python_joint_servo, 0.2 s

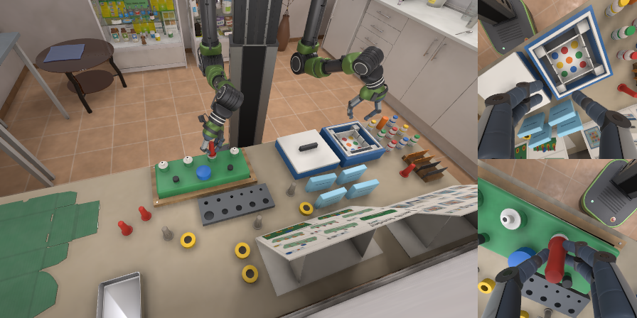R joints -10 -4 110 -38 -84 -128, 469 -235 127, -2 -10 -99, -68 73 -6, 15, tips 0 -18 146, 12 16 147, -12 13 146. L joints 20 -6 129 -29 -93 -141, 397 390 217, 0 0 -100, 37 93 0, 44, tips 0 31 145, 12 -30 147, -12 -30 147. Torso joints 773. Base. Camera 1077 -209 814, -62 9 -78, 9 99 4
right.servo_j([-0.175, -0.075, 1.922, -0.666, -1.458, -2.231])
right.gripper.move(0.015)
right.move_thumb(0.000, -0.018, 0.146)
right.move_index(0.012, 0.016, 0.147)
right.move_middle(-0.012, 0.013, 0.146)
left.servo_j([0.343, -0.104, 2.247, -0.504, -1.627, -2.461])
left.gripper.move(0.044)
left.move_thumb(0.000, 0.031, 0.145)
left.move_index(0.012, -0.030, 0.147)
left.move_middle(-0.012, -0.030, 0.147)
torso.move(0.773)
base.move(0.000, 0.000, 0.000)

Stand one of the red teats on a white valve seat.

right.servo_j([-0.183, -0.078, 1.909, -0.681, -1.448, -2.217])
right.gripper.move(0.000)
right.move_thumb(0.000, -0.007, 0.142)
right.move_index(0.012, 0.004, 0.143)
right.move_middle(-0.012, 0.006, 0.143)
left.servo_j([0.343, -0.105, 2.248, -0.503, -1.627, -2.461])
left.move_index(0.012, -0.031, 0.147)
left.move_middle(-0.012, -0.031, 0.147)
